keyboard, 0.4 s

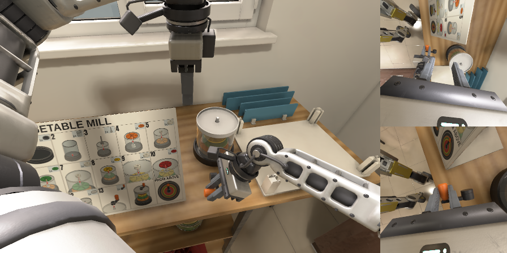R 61 482 240, -49 87 -3, -5 0 100, 22. L -4 194 316, 1 100 7, 3 -7 100, 42. Base. Head 34 43. Camera 1354, 0 68 73, 100 0 0

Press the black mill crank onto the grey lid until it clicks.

R> d15 r92 w8 k2 q2 j19 x22 L> d33 r25 w2 i4 e29 l1
